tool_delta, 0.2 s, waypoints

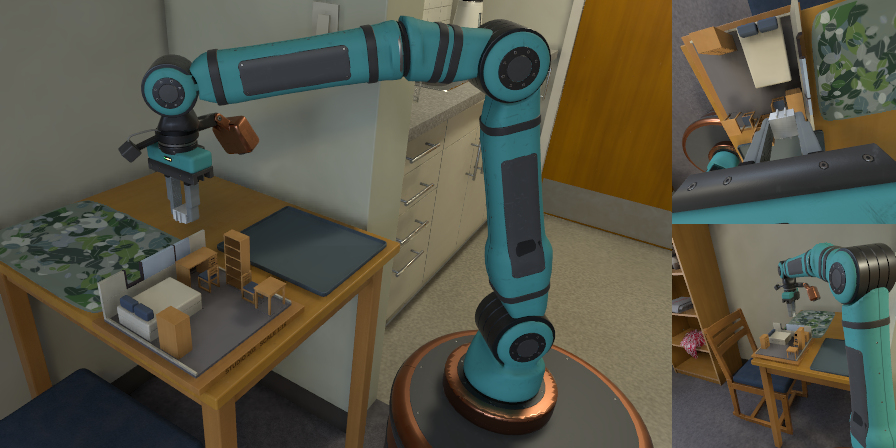R -247 454 860, 1 100 1, -83 0 56, 31. Camera 1395, 2 48 88, 100 -5 0

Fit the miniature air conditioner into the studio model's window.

R560536499500501500490
